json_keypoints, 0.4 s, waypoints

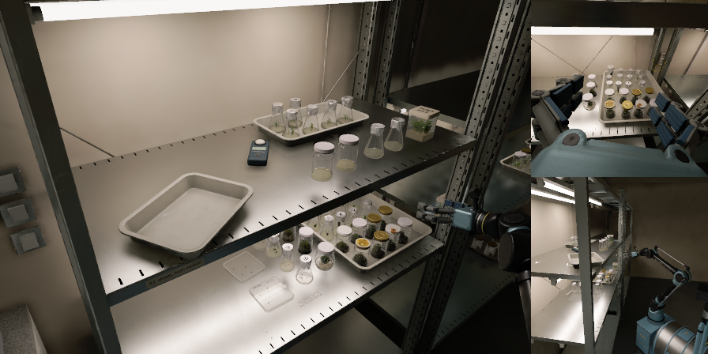R 704 126 1289, 73 63 -28, 59 -78 -21, 120. Camera -370 480 1960, 86 15 -49, 17 -98 1
{"arm": {"points": [616.3, 50.7, 1322.0, 662.4, 180.3, 1302.9, 745.1, 71.3, 1274.2]}}

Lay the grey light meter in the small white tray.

{"arm": {"points": [536.7, 153.7, 1387.5, 589.6, 281.4, 1400.4, 673.3, 173.0, 1372.1]}}
